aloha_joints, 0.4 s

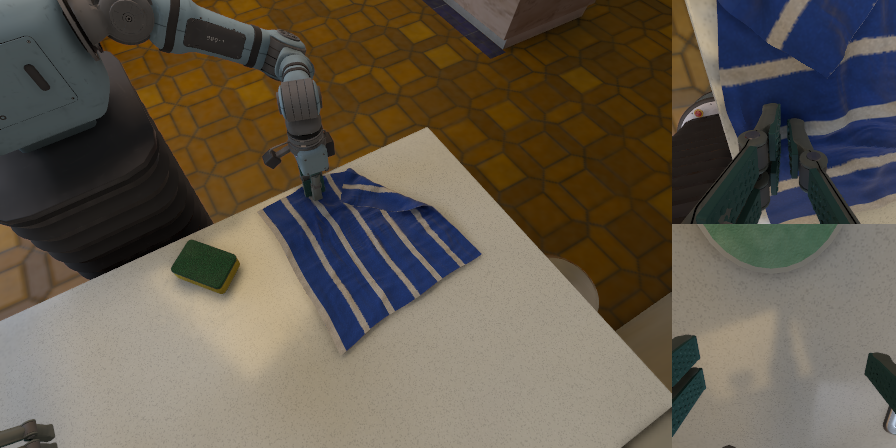R joints 70 0 45 0 -115 0, 553 -212 77, 0 0 -100, 0 -100 0, 120. L joints 10 57 116 61 -107 103, 336 390 5, 11 0 -99, 98 -17 11, 5. Torso joints 488. Camera 758 193 678, -43 25 -87, 52 85 -1
[0.168, 0.987, 2.027, 1.058, -1.871, 1.790, 0.05, 1.218, 0.000, 0.791, 0.000, -2.009, 0.001, 1.00, 0.488]

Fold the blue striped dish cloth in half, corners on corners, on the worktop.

[0.240, 1.022, 2.038, 1.084, -1.922, 1.676, 0.26, 1.217, -0.001, 0.793, -0.001, -2.010, 0.001, 1.00, 0.488]
